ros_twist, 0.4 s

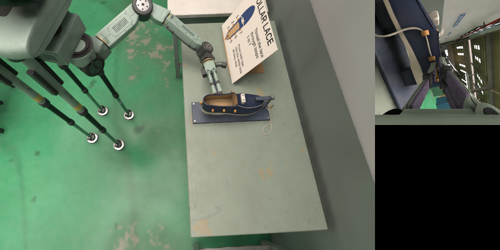R 842 15 124, 41 -91 1, -21 -9 97, 4. Base. Camera 809 -526 1024, -7 35 -93, 98 21 0

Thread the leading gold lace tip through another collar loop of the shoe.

twist: {linear: {x: 0.001, y: -0.005, z: -0.001}, angular: {x: 0.03, y: 0.01, z: -0.13}}
gripper: {position: 0.000}
cmd_vel: {linear: {x: 0.000, y: 0.000}, angular: {z: 0.000}}
